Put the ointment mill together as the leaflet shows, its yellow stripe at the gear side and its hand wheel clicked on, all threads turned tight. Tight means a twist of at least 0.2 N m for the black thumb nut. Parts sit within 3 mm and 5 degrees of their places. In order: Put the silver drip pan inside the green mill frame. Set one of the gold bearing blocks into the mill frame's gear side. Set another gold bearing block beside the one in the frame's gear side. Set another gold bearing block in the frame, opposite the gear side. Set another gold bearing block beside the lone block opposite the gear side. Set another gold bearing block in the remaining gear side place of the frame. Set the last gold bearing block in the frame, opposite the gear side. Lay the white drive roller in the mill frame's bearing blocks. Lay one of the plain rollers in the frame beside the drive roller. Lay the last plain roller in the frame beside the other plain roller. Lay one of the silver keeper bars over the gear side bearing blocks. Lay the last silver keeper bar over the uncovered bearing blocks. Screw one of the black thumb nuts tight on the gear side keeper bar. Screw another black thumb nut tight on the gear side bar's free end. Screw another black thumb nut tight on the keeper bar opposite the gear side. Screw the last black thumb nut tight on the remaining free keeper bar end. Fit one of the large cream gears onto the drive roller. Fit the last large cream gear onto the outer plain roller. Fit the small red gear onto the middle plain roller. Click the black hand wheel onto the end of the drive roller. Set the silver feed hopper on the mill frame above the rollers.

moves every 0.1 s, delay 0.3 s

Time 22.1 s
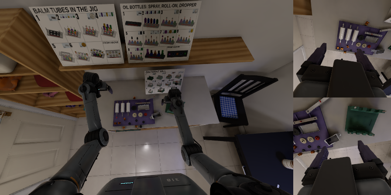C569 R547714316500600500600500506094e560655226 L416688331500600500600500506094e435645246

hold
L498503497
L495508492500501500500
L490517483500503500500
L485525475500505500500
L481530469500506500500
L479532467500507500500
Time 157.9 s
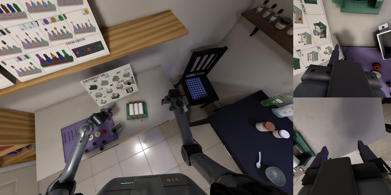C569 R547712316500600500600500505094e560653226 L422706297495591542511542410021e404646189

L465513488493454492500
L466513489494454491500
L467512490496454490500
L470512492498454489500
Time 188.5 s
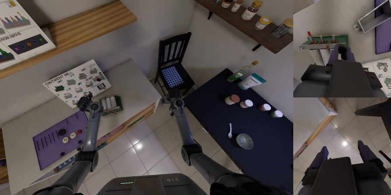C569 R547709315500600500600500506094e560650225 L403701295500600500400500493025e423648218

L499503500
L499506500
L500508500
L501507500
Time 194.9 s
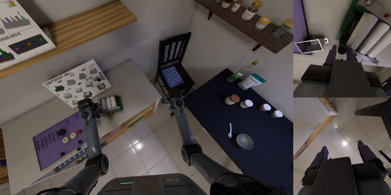C569 R547709315500600500600500506094e560650225 L402705295500600500578500563035e435651211

L500499501500441500500
L500499500500442500500
L500500500500442500500
L500500500500442500500
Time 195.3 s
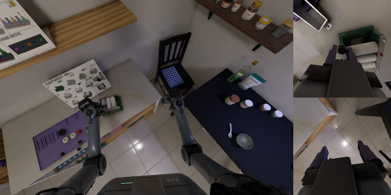C569 R547709314500600500600500506094e560650225 L402705295499600500499500600035e433651212

L500500500500442500500
L500500500500442500500
L499500500500446500492
L499500500500467500500
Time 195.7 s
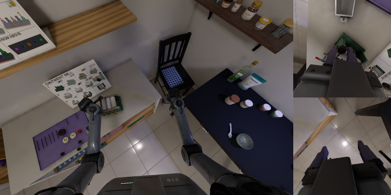C569 R547709315500600500600500506094e560650225 L402705295500600500422500562035e430650216

L500500500500489500500
hold
L500500500500500500492
hold
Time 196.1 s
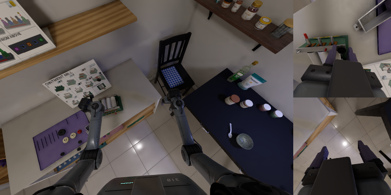C569 R547709315500600500600500506094e560650225 L402705296500600500400500494035e427649220

L500500500500505500500
L500500500500525500500
L500500500500547500492
L500500500500557500500
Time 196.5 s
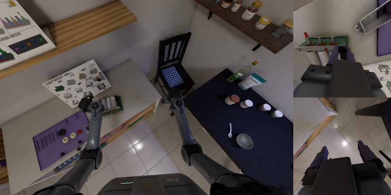C569 R547709315500600500600500506094e560650225 L402705295500600500400500493025e427649220

L499500500500558500500
L499500500500558500500
L499500500500558500500
L499500500500559500500
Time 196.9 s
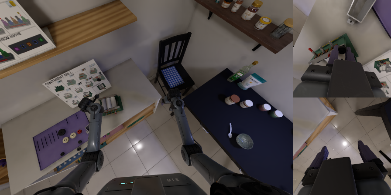C569 R547709314500600500600500506094e560650225 L402705295500600500413500550025e429650216

L499500500500559501500
L499500501500558501500
L499500501500558500500
L499500501500558500500
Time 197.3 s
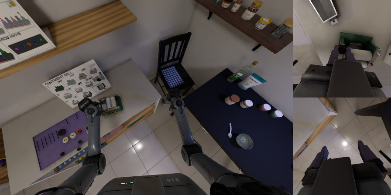C569 R547709315500600500600500506094e560650225 L402705295500600500484500599025e432650213

L499500501500558500500
L499500501500558500500
L499500501500559500500
L499500501500559500500
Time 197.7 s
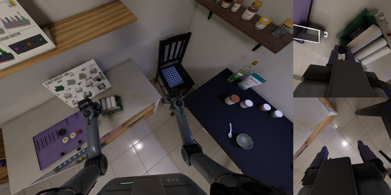C569 R547709314500600500600500506094e560650225 L402705295500600500567500575025e435651211

L500500501500558500500
L500500501500558500500
L500500501500558500500
L500500501500558500500
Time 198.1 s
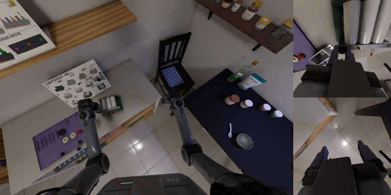C569 R547709314500600500600500506094e560650225 L402705295500600500600500494025e437651212

L500500501500558500500
L500500501500558500500
L500500501500558500500e498497516
L500500501500559500500
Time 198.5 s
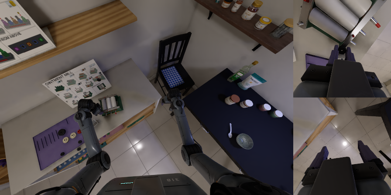C569 R547709314500600500600500506094e560650225 L402705295500600500559500419025e437650215

L500500501500555500510
L500500500500533500500
L500500500500511500500
hold
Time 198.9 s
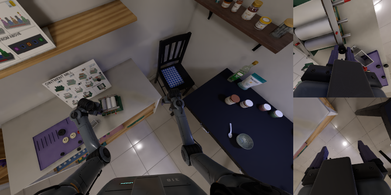C569 R547709315500600500600500506094e560650225 L402705295500600500474500403025e437649221

L500500500
hold
hold
L500500500500475500500
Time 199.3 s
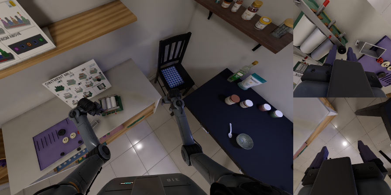C569 R547709315500600500600500506094e560650225 L402705295500600500447500415035e436649223

L500500500500451500500
L501500500500443500500
L501500500500442500500
L500500500500441500500
L499500500500442500500
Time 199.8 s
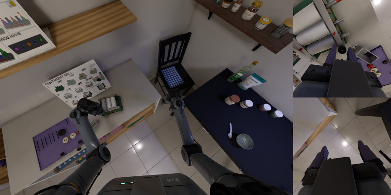C569 R547709315500600500600500506094e560650225 L402705295500600500481500402035e437649220

L499500500500442500500
L500500500500442500500
L500500500500442501500
L500500500500442501500
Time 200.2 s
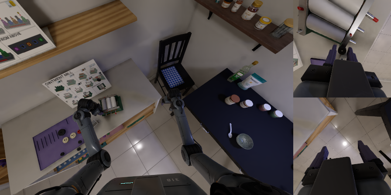C569 R547709315500600500600500506094e560650225 L402705295500600500564500423035e438650215

L499500500500442500500
L500500500500442500500
L500500500500441500500
L500501499500442500500
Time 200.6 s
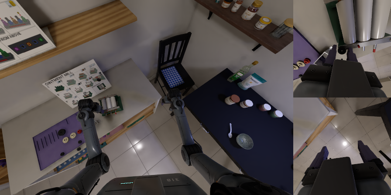C569 R547709315500600500600500506094e560650225 L402705295500600500600500501035e436651212

L500501500500442500500
L500500500500442500500
L500499500500442500500
L500500500500442501500
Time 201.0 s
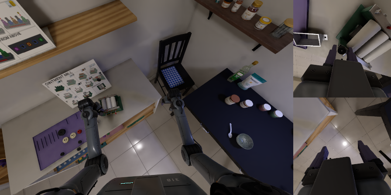C569 R547709315500600500600500506094e560650225 L402705295500600500562500579035e435651211

L500500500500442501500
L500500500500442500500
L500500500500441500500
L500500500500441500500
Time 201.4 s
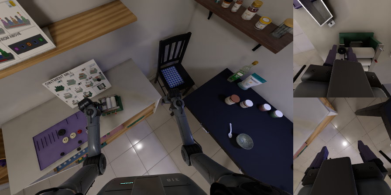C569 R547709315500600500600500506094e560650225 L402705295500600500478500598035e432651212

L500500500500442500500
L500499501500446500492
L499500500500467500500
L500500500500489500500
